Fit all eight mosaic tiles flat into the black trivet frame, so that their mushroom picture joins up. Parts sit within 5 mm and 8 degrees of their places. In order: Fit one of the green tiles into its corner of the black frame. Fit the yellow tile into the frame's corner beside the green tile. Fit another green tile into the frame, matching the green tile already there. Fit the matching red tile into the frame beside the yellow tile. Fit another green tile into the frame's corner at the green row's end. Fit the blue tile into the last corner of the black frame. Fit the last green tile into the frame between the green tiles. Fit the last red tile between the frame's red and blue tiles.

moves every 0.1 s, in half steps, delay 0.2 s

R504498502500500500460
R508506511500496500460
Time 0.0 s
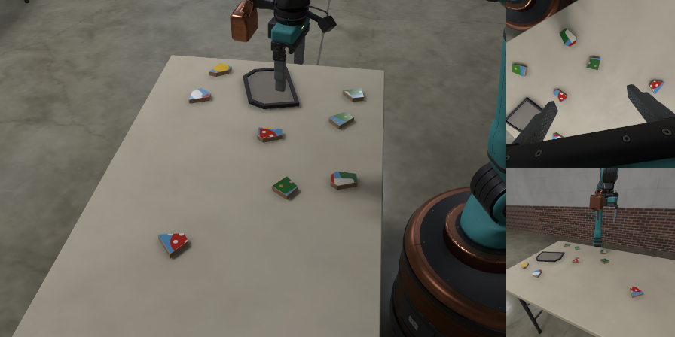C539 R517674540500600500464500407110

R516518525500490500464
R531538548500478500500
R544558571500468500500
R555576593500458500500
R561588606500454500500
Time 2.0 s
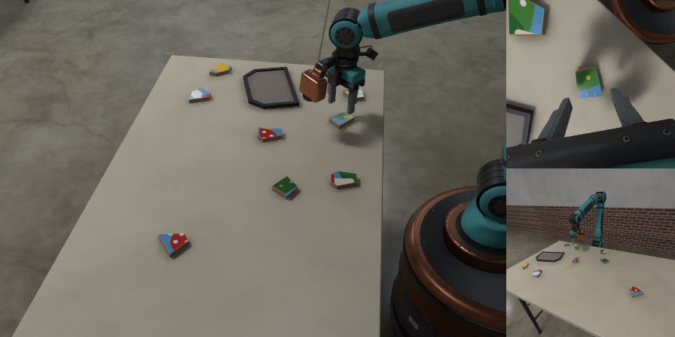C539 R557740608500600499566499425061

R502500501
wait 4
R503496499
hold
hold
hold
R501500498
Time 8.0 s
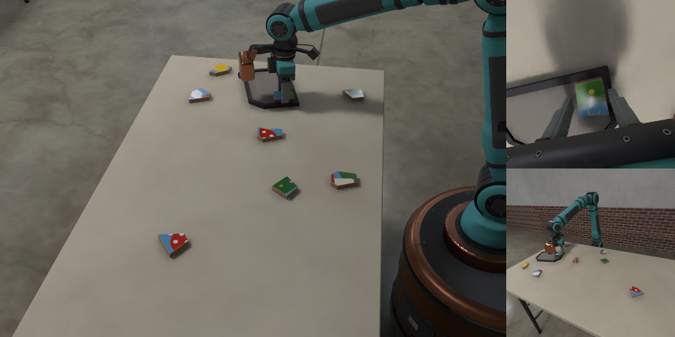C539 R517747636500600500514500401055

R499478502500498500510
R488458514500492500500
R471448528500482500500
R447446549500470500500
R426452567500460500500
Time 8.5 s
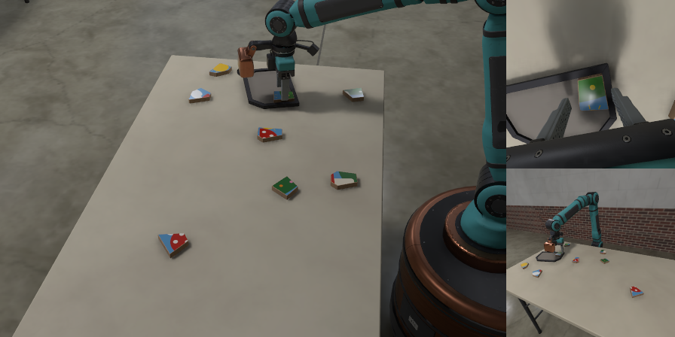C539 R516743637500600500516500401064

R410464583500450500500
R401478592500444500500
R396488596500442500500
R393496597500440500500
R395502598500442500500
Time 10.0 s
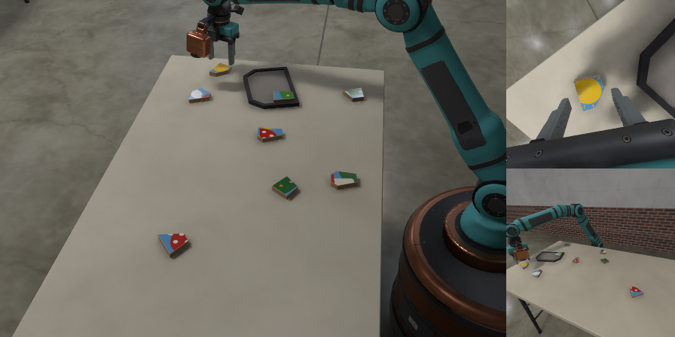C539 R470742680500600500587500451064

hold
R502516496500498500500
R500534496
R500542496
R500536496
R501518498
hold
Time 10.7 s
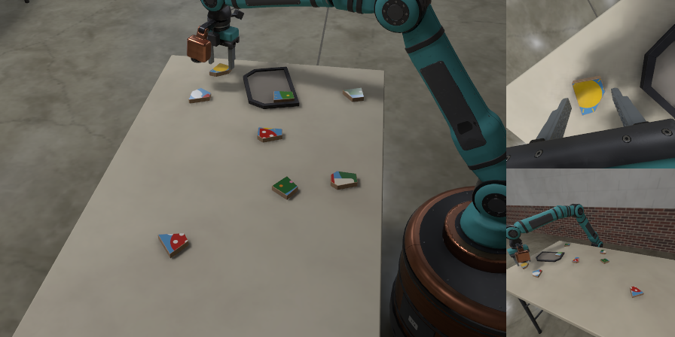C539 R470747679500600500587500452064

R503500499
R503498499500500500477
hold
hold
hold
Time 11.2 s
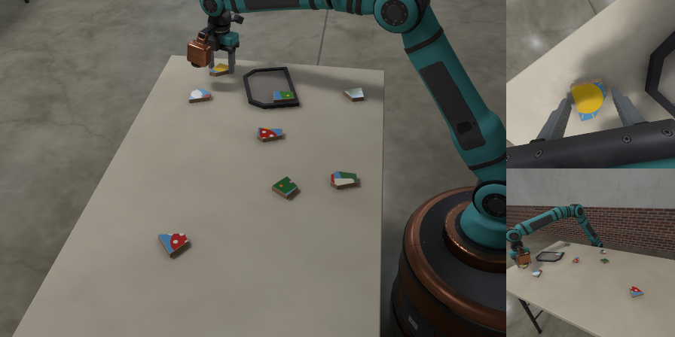C539 R470750679500600500587500452064

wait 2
R501486498500500500490
R503474495500502500500
R514452483500512500500
R529436463500524500500
R548430435502542501500
R565436412502556501500
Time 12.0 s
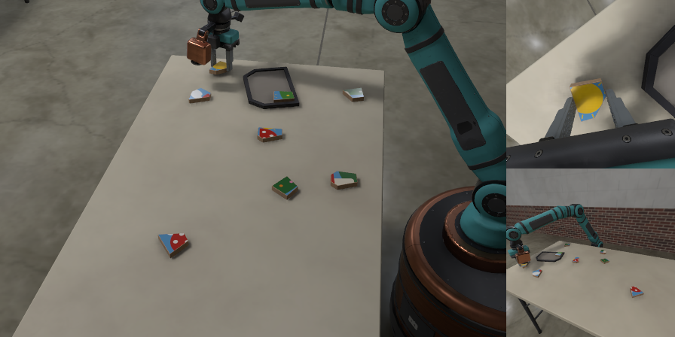C539 R470748679500600500587500451048

R580454393500570500500
R589470384500576500500
R594488380498580499500
R593500377500580500500
R585514389500574500500
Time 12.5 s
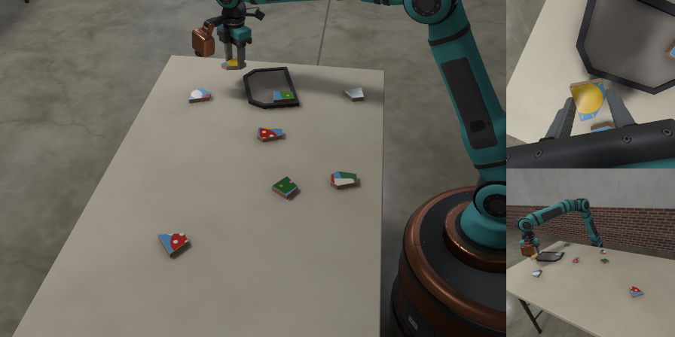C539 R484736661500600500559500419048

R573524403500566500500
R558530427500550500500
R542530448498536499500
R525520470499520502500
hold
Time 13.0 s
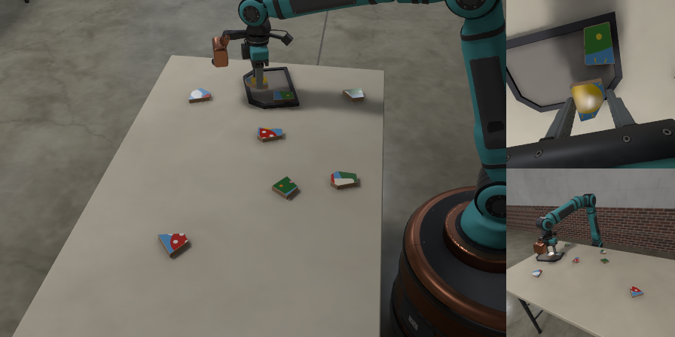C539 R499738640500600501515501401048

hold
R500496500500500500500
hold
R500498500
R501502498
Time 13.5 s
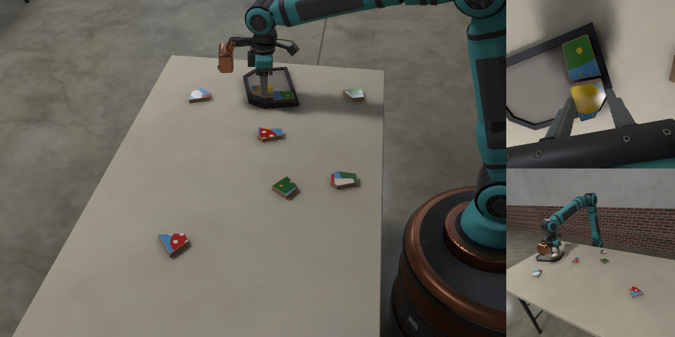C539 R503742635500600500502500400048

R501506498
R501510498
R502510501
R504510500
R504508500
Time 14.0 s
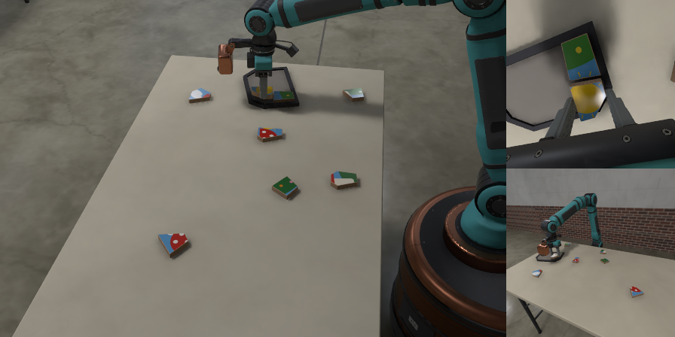C539 R503743635500600500502500400048

R505510498
R503510499
R502510496
R502508496
R502504496
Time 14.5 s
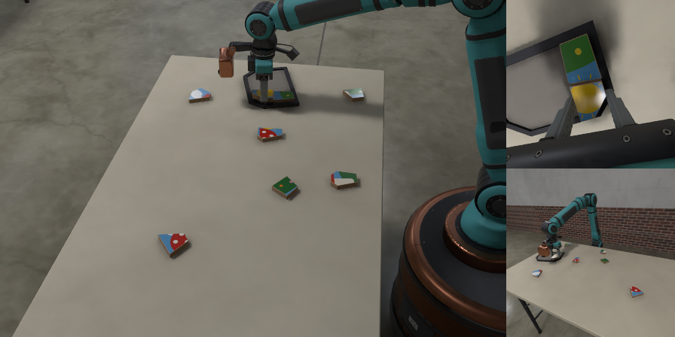C539 R503746635500600500502500400048

hold
hold
R500498500500500500510
R500498500500500500509
hold
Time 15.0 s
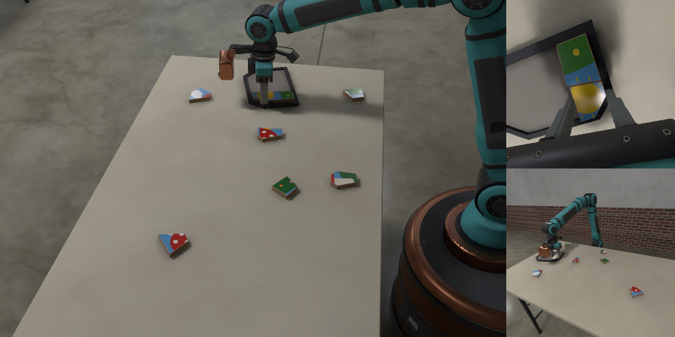C539 R503748634500600500502500400048

hold
R503496499
R503488499
R505476498500500500509
R521460502500498500500
R545446506500496500500
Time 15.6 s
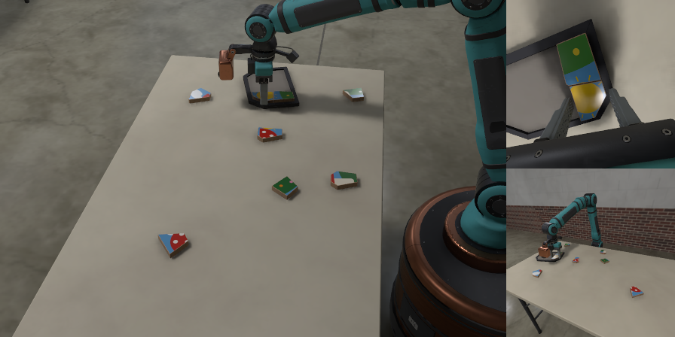C539 R503747634500600500502500400057

R579444509500494500500
R607450512500492500500
R631464514500490500500
R645476517500488500500
R652488518500488500500
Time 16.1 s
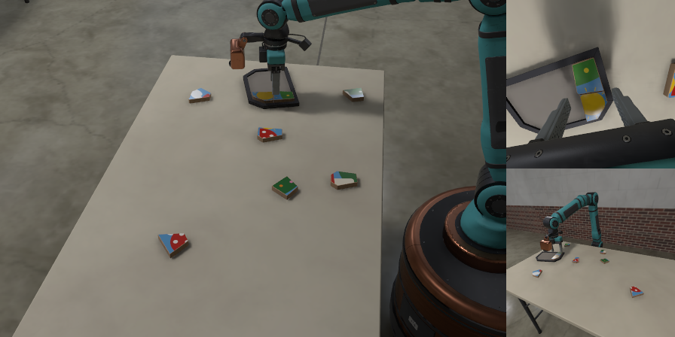C539 R511739635500600500505500400066

R653494519500488500500
R653502519501488498500
R650508517501488498500
R637518515501488498500
R620524512500490500500
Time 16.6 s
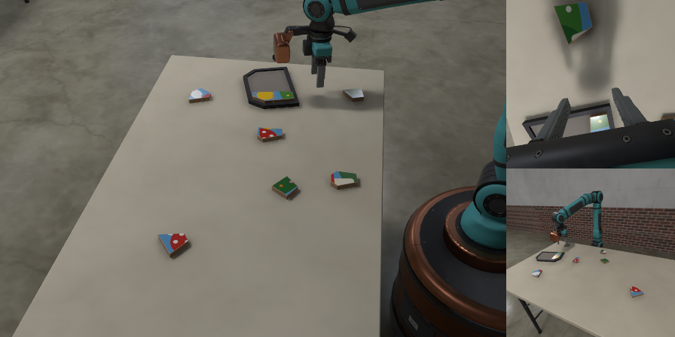C539 R545735639499600500514500401066

R593532509500492500500
R567532506
R537524504501498498500
hold
hold
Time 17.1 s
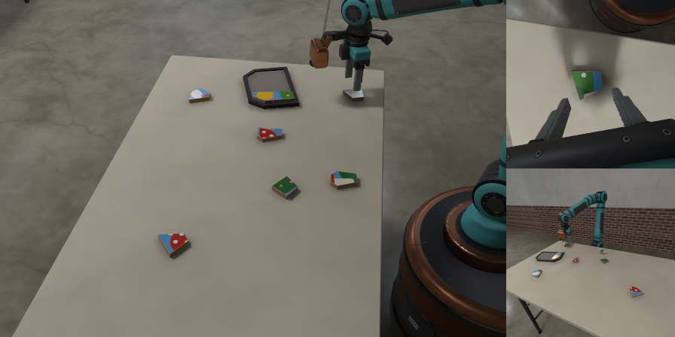C539 R568740641499600500521500402066

hold
hold
R500516500
R500534500500498500500
R502544501
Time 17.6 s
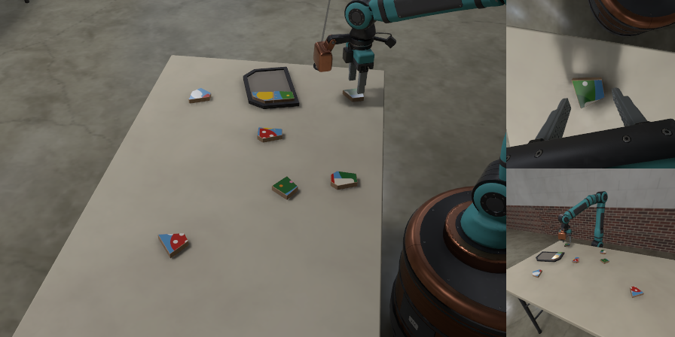C539 R571743641500600500521500402066

R502536501
R503520499
hold
hold
R501498498500500500476
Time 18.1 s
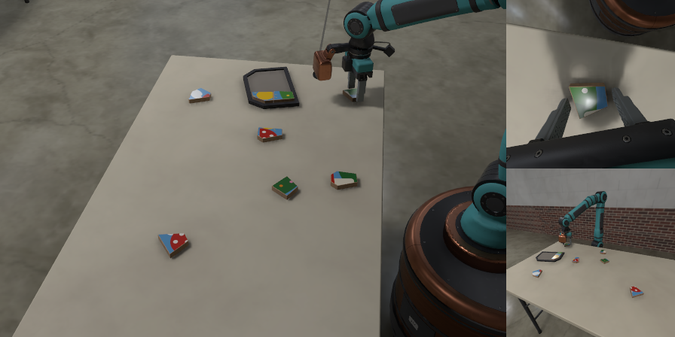C539 R571750642500600500522500402066

hold
hold
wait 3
R500488500500500500490
R498476499500502500500
R488454501500512500500
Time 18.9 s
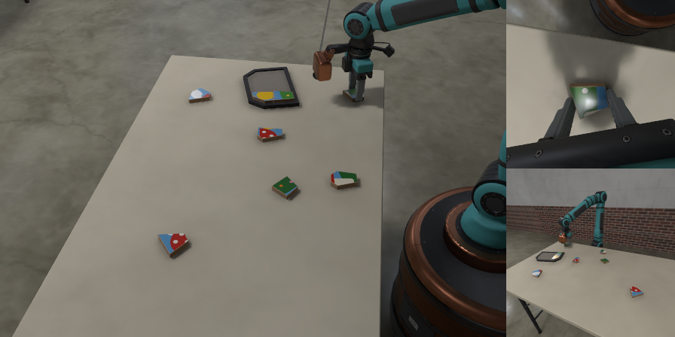C539 R571750642500600500522500402050

R472438501502526501500
R450432505500546500500
R428440507500562500500
R414456508500576500500
R405472508500584500500
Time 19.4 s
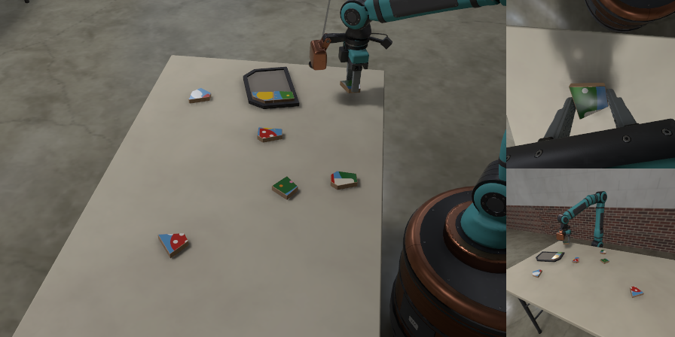C539 R567741642500600500510500400049

R400484508502588501500
R400492510501588503500
R399496507502588501500
R400498508499590502500
R399502507500590500500
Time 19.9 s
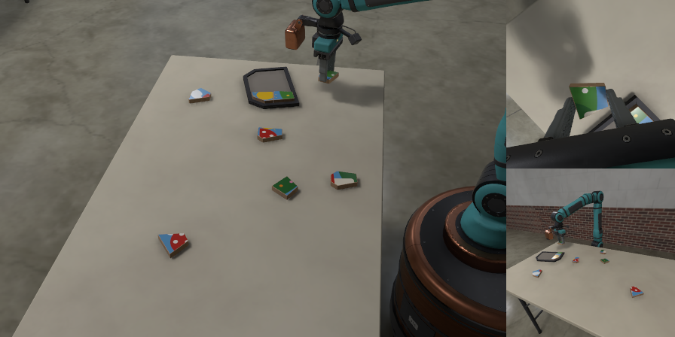C539 R547735644501600500452500413049

R402506509500588500500
R409516508500580500500
R422522506502570501500
R441530505502554501500
R460530503502538501500
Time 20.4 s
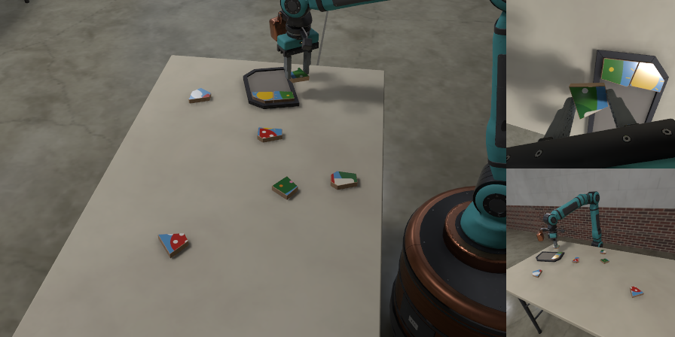C539 R526736646501600500409500460049

R478522502499522502500
hold
hold
hold
R501498498
